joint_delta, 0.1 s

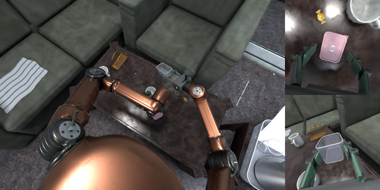R joints 64 23 -48 65 -71 32 -69, 750 188 596, 24 91 -34, 97 -26 0, 55. L joints 60 45 -63 125 55 -95 152, 530 98 477, 0 0 -100, 91 -41 0, 98. Torso joints 110. Camera 287 33 1366, 29 21 -93, 59 -81 0

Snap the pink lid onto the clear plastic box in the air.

R500500500500500500500477 L492493490485483512493500
